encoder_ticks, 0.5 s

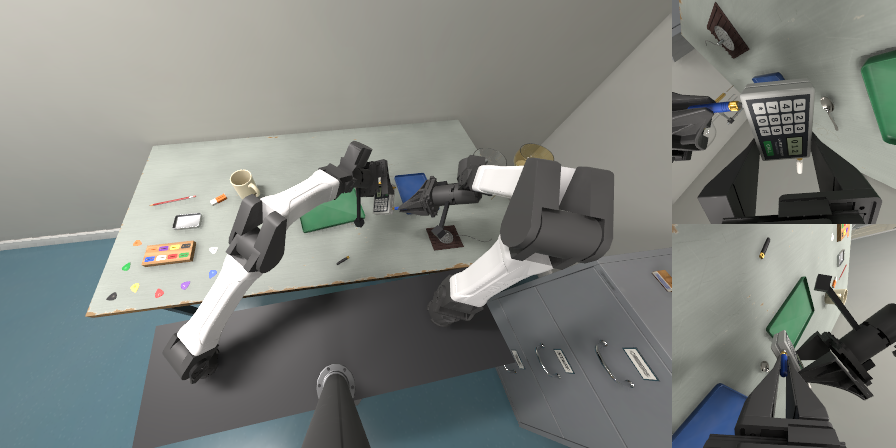R joints -25 6 129 31 40 21, 359 -284 155, 46 64 -62, 42 45 78, 8. L joints 49 63 47 17 73 37, 444 -252 130, 29 -77 -57, 46 64 -62, 65. Camera 20 -12 729, 49 -9 -87, -18 -98 0
1762,2122,3515,2405,2498,2292,8,2604,2759,2585,2241,2882,2466,65

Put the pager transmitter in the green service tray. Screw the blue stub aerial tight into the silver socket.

1715,2112,3613,2363,2482,2955,5,2606,2759,2585,2240,2885,2467,55
